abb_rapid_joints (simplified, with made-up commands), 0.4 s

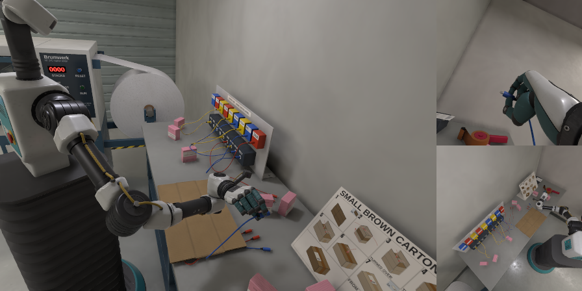R joints -9 59 79 -43 -106 116, 254 -742 296, -19 -92 -33, -34 -26 91, 0, tips 18 37 105, 19 57 107, 7 44 64, -10 41 58, -20 39 54. Torso joints 435. Base. Camera -226 -917 764, 71 53 -47, 64 -77 9
MoveAbsJ [-8.6,59.1,79.4,-42.5,-105.8,116.4], v10, fine, tool0;
g_MoveTo 0.0;
Set_thumb [17.8,36.7,104.8];
Set_index [18.5,57.2,107.0];
Set_middle [6.7,43.7,64.0];
Set_ring [-9.8,40.8,57.7];
Set_little [-20.2,38.6,53.7];
Set_torso [435.0];
Set_base [0.0,0.0,0.0];

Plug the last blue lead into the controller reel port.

MoveAbsJ [-7.9,59.7,79.0,-43.1,-106.2,115.7], v30, fine, tool0;
Set_thumb [21.8,59.5,89.5];
Set_index [24.6,33.0,87.8];
Set_middle [6.6,43.8,63.9];
Set_ring [-10.0,41.2,57.1];
Set_little [-19.8,38.8,53.5];
